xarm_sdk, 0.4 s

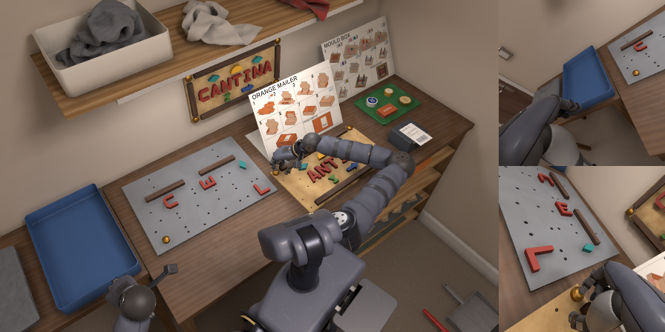R 455 -430 42, 2 1 -100, 95 32 2, 18, tips 15 23 124, 15 68 124, 6 44 73, -10 41 64, -21 38 58. L 358 302 253, 0 0 -100, -100 0 0, 96, tips 15 12 123, 21 -106 124, 4 -106 125, -13 -107 122, -28 -104 102. Base. Camera -139 368 1246, 45 -46 -76, -74 -67 -3
right.set_servo_cartesian([454.9, -430.2, 41.7, 179.0, -0.2, 108.5])
right.set_gripper_position(158)
right.move_thumb(15.0, 23.3, 123.8)
right.move_index(15.3, 68.5, 124.3)
right.move_middle(6.3, 43.9, 72.7)
right.move_ring(-9.8, 41.0, 64.3)
right.move_little(-21.1, 38.4, 58.3)
left.set_servo_cartesian([358.5, 301.9, 252.8, 180.0, -0.2, -90.2])
left.set_gripper_position(850)
left.move_thumb(15.1, 12.0, 123.1)
left.move_index(21.1, -105.7, 124.2)
left.move_middle(4.0, -106.2, 125.3)
left.move_ring(-12.5, -106.9, 121.5)
left.move_little(-28.1, -104.4, 102.2)
base.move(0.0, 0.0, 0.0)

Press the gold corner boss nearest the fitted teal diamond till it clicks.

right.set_servo_cartesian([452.0, -431.7, 19.3, 180.3, -0.4, 108.6])
right.set_gripper_position(176)
right.move_thumb(15.2, 24.0, 123.9)
right.move_index(15.2, 72.8, 126.3)
right.move_middle(6.2, 43.8, 74.0)
right.move_ring(-9.8, 40.0, 65.6)
right.move_little(-20.8, 38.6, 58.5)
left.set_servo_cartesian([360.2, 300.4, 252.6, 179.9, -0.1, -90.2])
